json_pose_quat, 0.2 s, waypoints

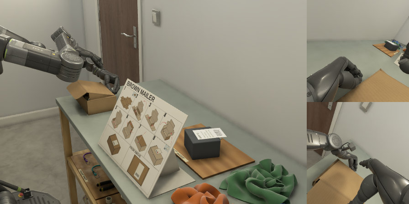R 467 -18 1014, 6 1 -100, 100 4 6, 96, tips 15 -22 118, 21 115 120, 4 116 119, -13 117 116, -27 110 98. L 590 -41 882, -28 -74 -61, -94 35 0, 0, tips 14 -42 124, 22 -52 126, 4 -50 125, -13 -51 122, -28 -53 109. Base. Camera -54 -1701 1571, 43 81 -39, 88 -47 -1
{"right": {"position": [0.467, -0.018, 1.014], "rotation": [0.021, 0.692, 0.722, 0.024], "gripper": 0.096, "thumb": [0.015, -0.022, 0.118], "index": [0.021, 0.115, 0.120], "middle": [0.004, 0.116, 0.119], "ring": [-0.013, 0.117, 0.116], "little": [-0.027, 0.110, 0.098]}, "left": {"position": [0.590, -0.041, 0.882], "rotation": [0.361, 0.511, -0.739, 0.250], "gripper": 0.000, "thumb": [0.014, -0.042, 0.124], "index": [0.022, -0.052, 0.126], "middle": [0.004, -0.050, 0.125], "ring": [-0.013, -0.051, 0.122], "little": [-0.028, -0.053, 0.109]}, "base": [0.000, 0.000, 0.000]}

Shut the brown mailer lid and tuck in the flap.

{"right": {"position": [0.468, -0.018, 1.005], "rotation": [0.004, 0.692, 0.722, 0.008], "thumb": [0.015, -0.021, 0.118], "index": [0.021, 0.118, 0.117], "middle": [0.004, 0.116, 0.120], "ring": [-0.012, 0.117, 0.116], "little": [-0.028, 0.113, 0.096]}, "left": {"position": [0.590, -0.041, 0.883], "thumb": [0.015, -0.044, 0.123], "index": [0.021, -0.049, 0.125], "middle": [0.004, -0.049, 0.124]}}
